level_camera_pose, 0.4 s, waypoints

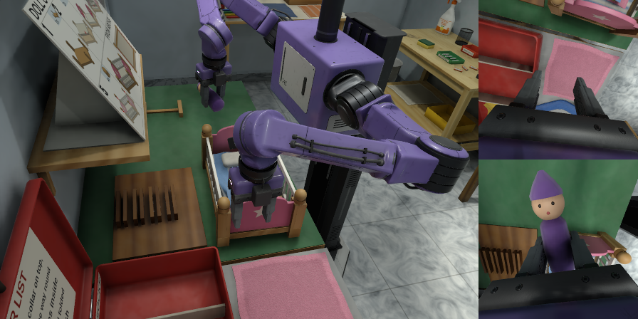R -52 573 980, -4 100 7, 87 0 49, 41. L 55 562 503, 0 100 0, 96 0 28, 55. Base. Camera 793, 3 63 77, 100 -5 0
R487643495496600507587500549041 L514640376500600500596500528055 B500500500

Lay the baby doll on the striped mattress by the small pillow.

R508647459498599511598500522037
